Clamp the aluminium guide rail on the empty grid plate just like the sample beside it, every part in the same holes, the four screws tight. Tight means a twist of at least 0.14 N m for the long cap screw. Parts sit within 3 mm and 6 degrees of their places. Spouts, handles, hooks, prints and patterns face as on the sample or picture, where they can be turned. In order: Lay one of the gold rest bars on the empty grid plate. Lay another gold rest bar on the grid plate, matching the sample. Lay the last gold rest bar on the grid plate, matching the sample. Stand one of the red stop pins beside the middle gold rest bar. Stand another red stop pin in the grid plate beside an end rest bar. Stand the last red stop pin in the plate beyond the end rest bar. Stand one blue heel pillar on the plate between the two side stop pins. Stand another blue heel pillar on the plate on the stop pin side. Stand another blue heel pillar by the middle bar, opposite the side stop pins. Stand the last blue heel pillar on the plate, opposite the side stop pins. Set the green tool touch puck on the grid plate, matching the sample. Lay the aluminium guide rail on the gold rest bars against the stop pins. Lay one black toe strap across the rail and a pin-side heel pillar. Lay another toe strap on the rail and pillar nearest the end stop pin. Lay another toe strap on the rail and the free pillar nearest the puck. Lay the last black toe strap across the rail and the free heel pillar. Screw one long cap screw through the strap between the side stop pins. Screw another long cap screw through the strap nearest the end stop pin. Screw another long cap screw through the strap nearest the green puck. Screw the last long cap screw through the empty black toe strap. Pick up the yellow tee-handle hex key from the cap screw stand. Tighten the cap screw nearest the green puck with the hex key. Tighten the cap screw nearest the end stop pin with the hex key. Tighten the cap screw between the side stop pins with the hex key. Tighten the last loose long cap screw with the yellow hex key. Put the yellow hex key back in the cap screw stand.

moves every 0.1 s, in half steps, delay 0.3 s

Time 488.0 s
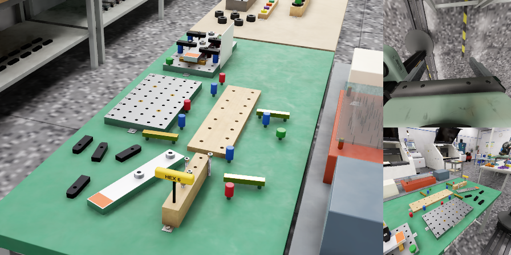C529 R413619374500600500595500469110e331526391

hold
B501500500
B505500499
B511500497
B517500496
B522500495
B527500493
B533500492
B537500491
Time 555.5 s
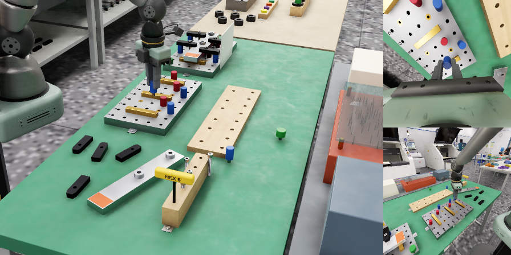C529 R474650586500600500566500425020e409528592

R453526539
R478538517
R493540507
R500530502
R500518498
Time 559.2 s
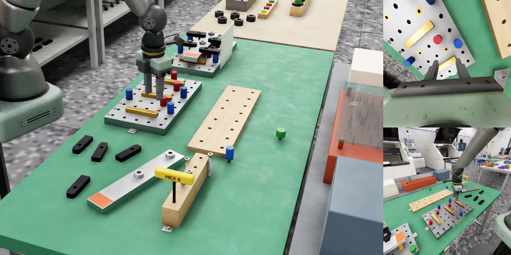C529 R483656573500600501566500425043e421533589

R569498428
R569500430
R569500430
R569498428
R569498428
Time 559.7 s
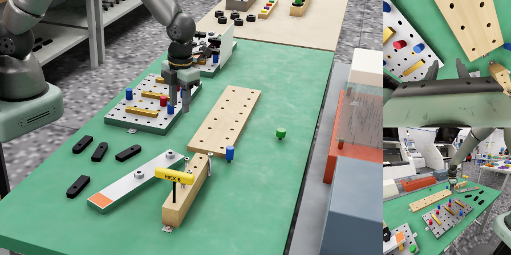C529 R502655554500600500566500425043e435542581

R569498428
R569498430
R567500430
R560506437
R551516448
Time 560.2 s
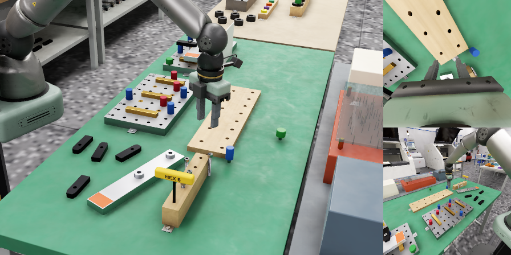C529 R522654534500600500566500425043e449557570

R534520468
R514520486
R502516498
R500512500
hold
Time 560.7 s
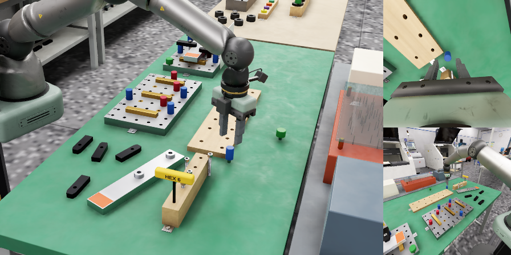C529 R533658522500600500566500425043e457571562

hold
hold
R500516500
R500532500
R500538500
R500532498
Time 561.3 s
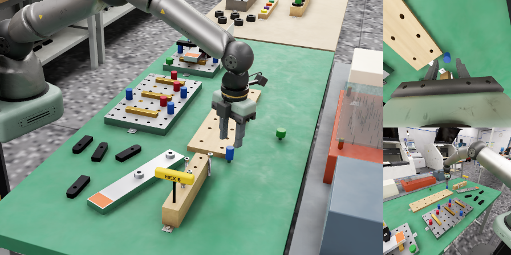C529 R533660522500600500566500425043e457572562

R500520500e507510505
R500506500
hold
R500498498500500500460
R500498500500500500460
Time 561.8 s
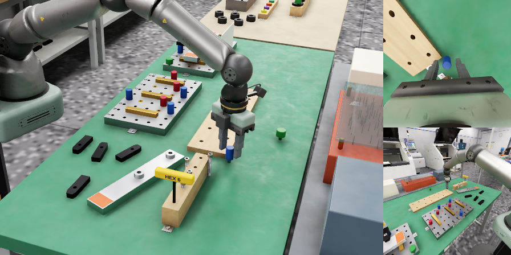C529 R533668522500600500566500425043e459575562

R500500500500500500478
hold
R500500500
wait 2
R500482500
R500460500
R500440500
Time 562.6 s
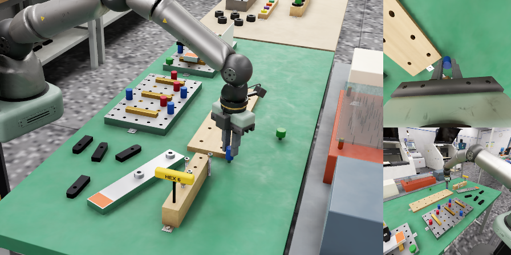C529 R533668522500600500566500425020e459575562

R498432504
R485442522
R470460547
R457478571
R447490588
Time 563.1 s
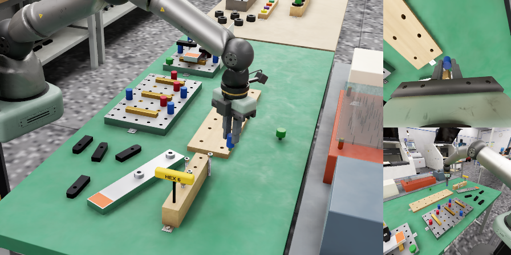C529 R532654523500600500566500425020e455567564

R440496597
R437498599
R438498597
R440498597
R439498599
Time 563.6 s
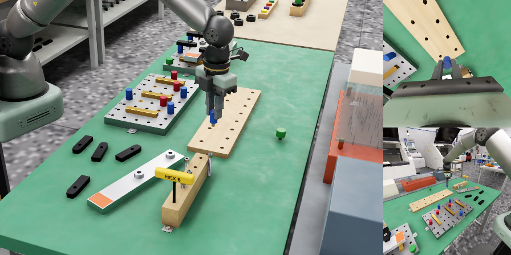C529 R519650545501600500566499425020e443549579

R439498599
R438498597
R438498597
R440498597
R440498597
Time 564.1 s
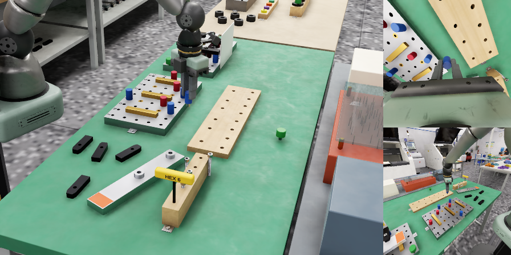C529 R501650572501600500566499425020e428537590

R440498597
R440498597
R440498597
R440498597
R442502594
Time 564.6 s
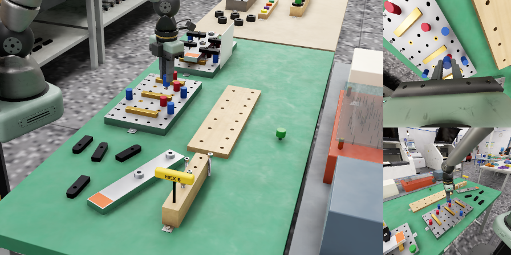C529 R484650600500600500566499425020e415531598

R447510584
R465526558
R480540530
R493540511
R498532504
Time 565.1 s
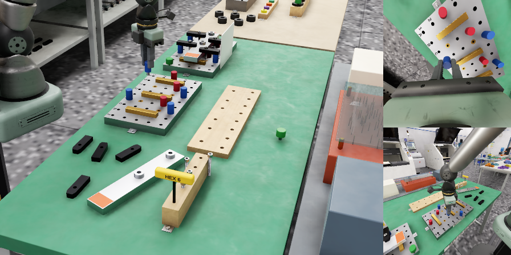C529 R469651624500600500566499425020e408529604

R500520500
R500510498
R500504500
hold
hold
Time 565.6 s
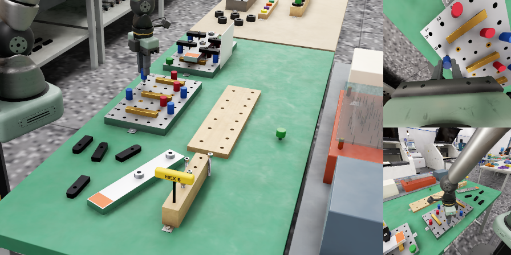C529 R467660627500600500566500425020e413532608

hold
R502502498
R502508500498500498500
R500514500
R498518500
R500520500
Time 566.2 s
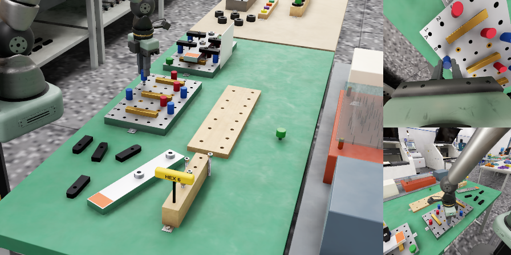C529 R467661627500600500566500425020e413532608

R500518500
hold
R500504500
hold
hold
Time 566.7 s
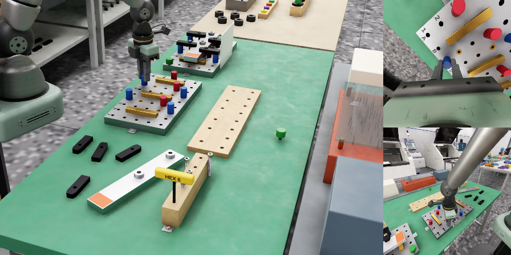C529 R467665627501600499566499425020e416533610

R500504500500500500515
hold
hold
hold
R500490500
R500472500
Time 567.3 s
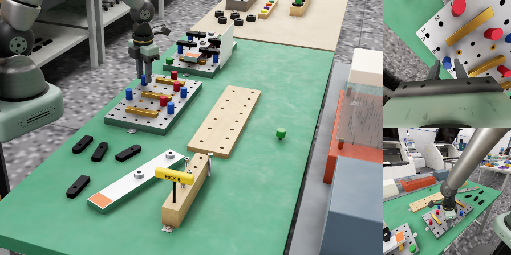C529 R467666627501600499566499425035e416534610

R498460500
R500454500
R524462483502504498500
R568478454504510497500
R595494435505514495500
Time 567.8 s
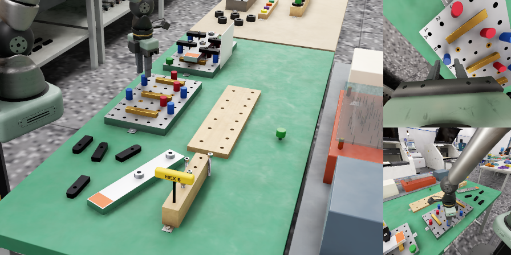C529 R467658627501600499566499425035e411531607

R599500432505514495500
R595502433505512495514
R595504433505514493500
R593504435503514492500
R593502435503512492500
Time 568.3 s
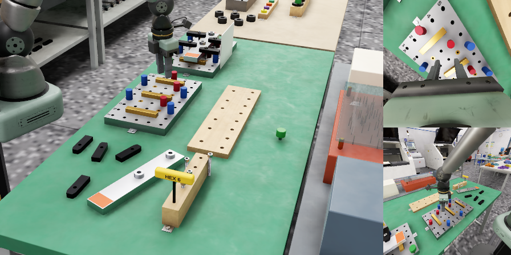C529 R490655611506600503557500418049e422535602

R595502433505514493500
R595502433505514493500
R595502435503514492500
R595502435503514492500e553546478
R595502435503514492500
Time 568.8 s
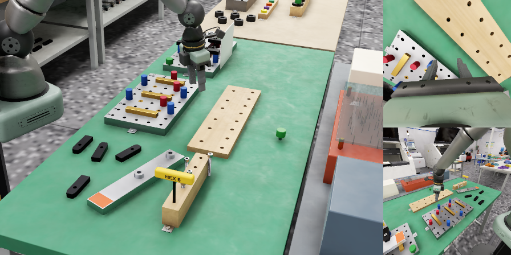C529 R517656592512599506546500411049e437544595

R593504433503512492500
R593504433503512490500
R595502433503514490500
R595502433503514492500
R595502433501514492500
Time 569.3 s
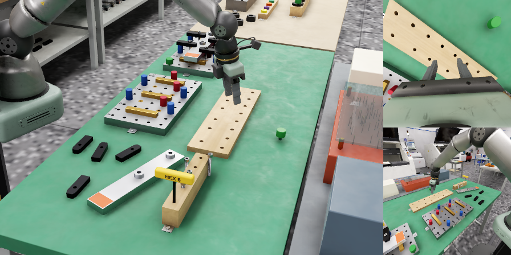C529 R543657574520598507534500406049e452559587

R590506437501512490500
R583512444503512492500
R564520457503510494500
R531524480
R508518497
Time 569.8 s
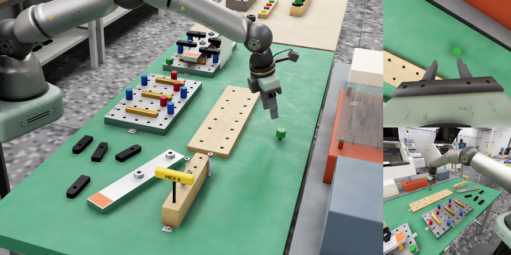C529 R568658556527596507522500402049e466585575

R502512500
R500510502
hold
hold
hold
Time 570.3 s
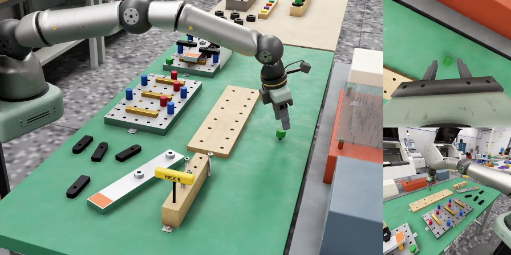C529 R572663554529596506520500402049e469593572

R500514500
R500528500
R500534500
R498530500
R500518498
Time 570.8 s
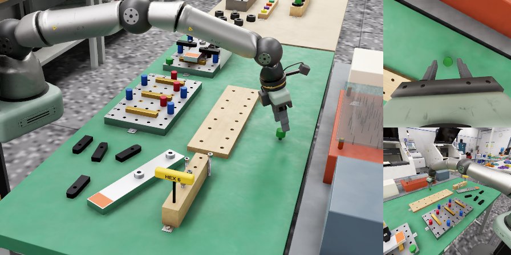C529 R572666554529596506520500402049e469594572

hold
hold
R498500500498500500460
R500500500498500500460
R500500502500500500460
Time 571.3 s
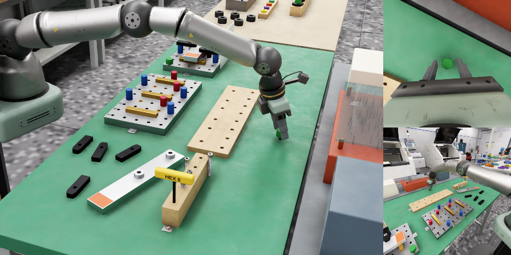C529 R572670554529596506520500402049e469596572

R500500500500500500490
R500500500500500500490
R500500500500500500490
hold
hold
hold
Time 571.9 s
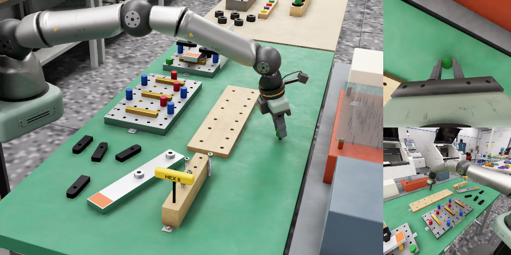C529 R572670554529596506520500402026e469595573

hold
R500482500
R496464500500498500500
R475458503500492500500
R449466508500484500500
R418476514500476500500
R395486517500468500500
R383492518502464500500
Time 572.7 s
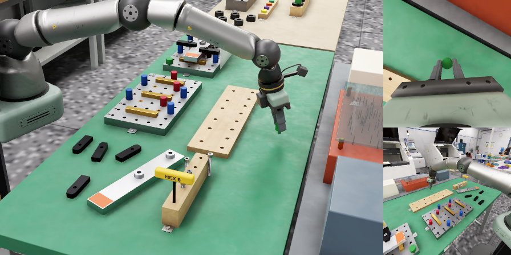C529 R568664554529596507525500403026e465583574

R381496520502464502500
R381496520500464502500
R381496520500464502500e437432490
R381496520500464502500
R381496520500464502500
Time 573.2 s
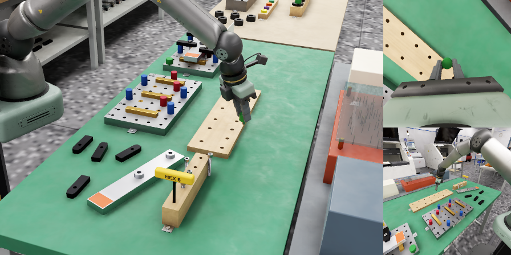C529 R538660559526595516553500415026e447555570

R381496518502464502500
R381496518502462502500
R381496516500462502500
R379496517500464502500
R381496518502464502500
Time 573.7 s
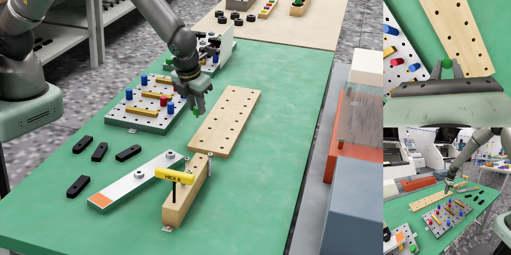C529 R505659564519595523579499439026e429540567

R381496518502464502500
R381496516500464502500
R383496516500464502500
R389502515502466502500
R402510514502470502500
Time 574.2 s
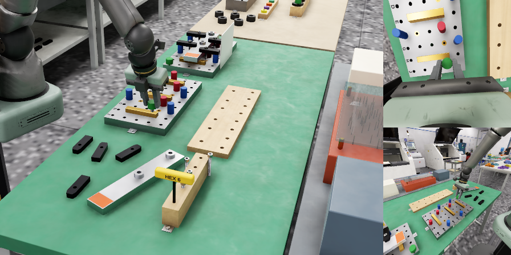C529 R472658569510596528595499470026e410530569

R443518507502482500500
R482522502
R500520498500500502500
R502512500
hold
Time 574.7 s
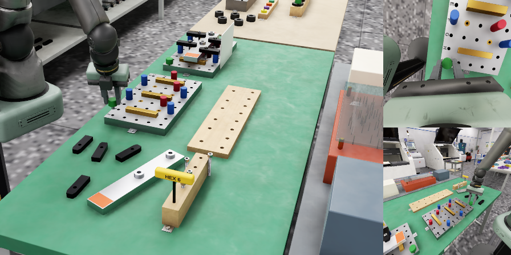C529 R449661572502595530600499494026e403528570

hold
hold
R500504500
R500508500
R500514500
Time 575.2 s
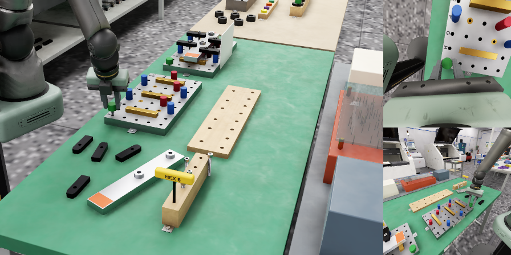C529 R449663572502596530600500494026e405528569

R500518500
R500518500
R500516500
R500510500
hold
